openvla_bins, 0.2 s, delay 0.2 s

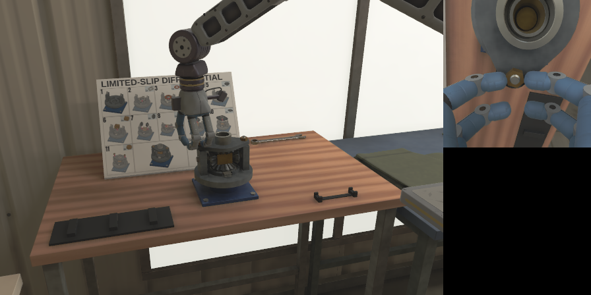R -68 -3 975, 2 93 37, 46 32 -83, 16, tips 18 -17 131, 18 15 130, -18 15 131, -18 -15 130. Base. Camera 496, -2 -93 -37

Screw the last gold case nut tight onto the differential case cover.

128 128 128 128 128 128 28 128 128 128 128 128 128 128 126 128 128 129 128 128 128 128
